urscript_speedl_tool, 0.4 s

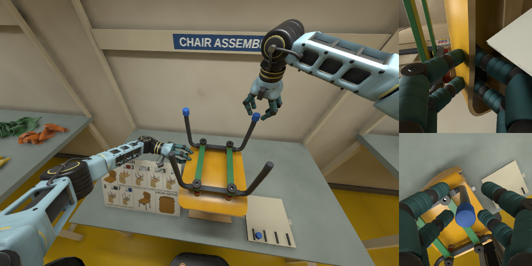R 214 277 397, 13 98 17, 79 0 -61, 33, tips 18 -25 131, 19 25 131, -19 23 131, -19 -22 131. L -48 525 380, 97 17 -19, -15 98 12, 1, tips 19 10 130, 19 -7 130, -19 -7 131, -19 11 130. Base. Camera 1503, 0 70 72, 100 0 0

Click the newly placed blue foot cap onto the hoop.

speedl(in_tool([0.010, -0.031, -0.048, 0.00, 0.00, 0.00]), a=5) # right
rq_move(178) # right
set_thumb([0.000, 0.000, 0.000]) # right
set_index([0.000, 0.000, 0.000]) # right
set_middle([0.000, 0.000, 0.000]) # right
set_ring([0.000, 0.000, 0.000]) # right
speedl(in_tool([0.000, 0.000, 0.000, 0.00, 0.00, 0.00]), a=5) # left
rq_move(255) # left
set_thumb([0.000, 0.000, 0.000]) # left
set_index([0.000, 0.000, 0.000]) # left
set_middle([0.000, 0.000, 0.000]) # left
set_ring([0.000, 0.000, 0.000]) # left
set_base([0.000, 0.000, 0.000])
